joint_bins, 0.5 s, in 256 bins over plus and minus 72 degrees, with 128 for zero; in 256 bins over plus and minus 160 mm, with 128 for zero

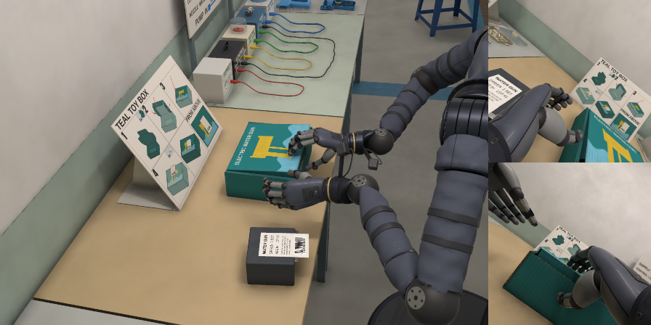R joints 42 27 -90 110 -49 -58 95, 497 56 86, 69 34 -64, 57 28 77, 57, tips 15 11 124, 21 83 125, 4 83 126, -13 83 121, -28 85 109. L joints -8 46 -30 133 -36 -59 152, 481 219 141, 81 -50 -31, -52 -85 0, 56, tips 15 -11 125, 21 -82 126, 4 -82 125, -13 -83 122, -27 -84 109. Torso joints 702. Base. Camera 0 1152 966, 43 -68 -59, -87 -49 -6

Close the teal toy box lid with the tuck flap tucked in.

127 127 126 123 123 129 134 148 128 128 128 128 127 128 129 128 128 128 128 128 128 128 128 128 128 128 128 128 128 128 149 128 128 128 128 128 128 128 128 128 128 128 128 128 128 128 128 128 128 128
